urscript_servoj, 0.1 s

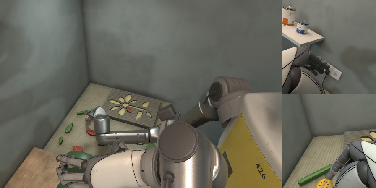R joints 11 16 5 71 -39 -71 143, 583 -598 68, 60 -35 -72, -51 -86 -1, 17, tips 15 26 134, 16 70 135, 7 48 70, -11 45 61. L joints 96 52 -49 129 -120 89 -40, 512 -24 629, 34 -72 -60, -91 -42 0, 104, tips 9 10 133, 25 -112 135, 6 -113 135, -11 -113 131. Torso joints 886. Camera 475 233 1039, -15 -71 -69, -99 13 9
servoj([0.1931, 0.2833, 0.0829, 1.2458, -0.6812, -1.2455, 2.4878]) # right
rq_move(214) # right
set_thumb([0.015, 0.026, 0.134]) # right
set_index([0.016, 0.070, 0.135]) # right
set_middle([0.007, 0.048, 0.070]) # right
set_ring([-0.011, 0.045, 0.061]) # right
servoj([1.6674, 0.9154, -0.8533, 2.2441, -2.0886, 1.5488, -0.6943]) # left
rq_move(0) # left
set_thumb([0.009, 0.010, 0.133]) # left
set_index([0.025, -0.112, 0.135]) # left
set_middle([0.006, -0.113, 0.135]) # left
set_ring([-0.011, -0.113, 0.131]) # left
set_torso([0.886])

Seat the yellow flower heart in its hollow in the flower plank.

servoj([0.1696, 0.2853, 0.1251, 1.3415, -0.6625, -1.3480, 2.4316]) # right
rq_move(251) # right
set_thumb([0.015, 0.038, 0.131]) # right
set_index([0.018, 0.058, 0.132]) # right
set_middle([0.007, 0.049, 0.068]) # right
set_ring([-0.011, 0.046, 0.061]) # right
